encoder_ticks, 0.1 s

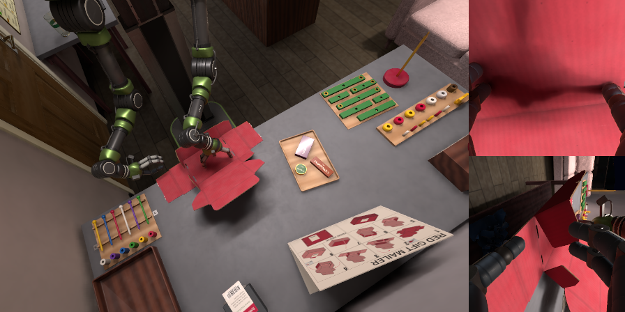R joints 37 7 88 27 -108 -118, 442 -296 843, 7 93 -35, -2 36 93, 45, tips 0 -31 146, 12 30 146, -12 30 146. L joints -38 26 67 -39 -103 -68, 552 -52 797, 12 -3 -99, 23 97 -1, 119, tips 0 68 145, 12 -71 145, -12 -66 147. Torso joints 620. Base. Camera 1036 -100 1813, -41 11 -91, 49 86 -11
2467,2130,3052,2355,815,700,45,0,-31,146,12,30,146,-12,30,146,1617,2345,2805,1601,881,1272,119,0,68,145,12,-71,145,-12,-66,147,620,0,0,2048

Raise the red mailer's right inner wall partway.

2577,2134,2925,2424,868,659,45,0,-32,146,12,30,146,-12,30,146,1615,2343,2793,1596,888,1279,116,0,67,146,12,-66,147,-12,-66,147,619,0,0,2048
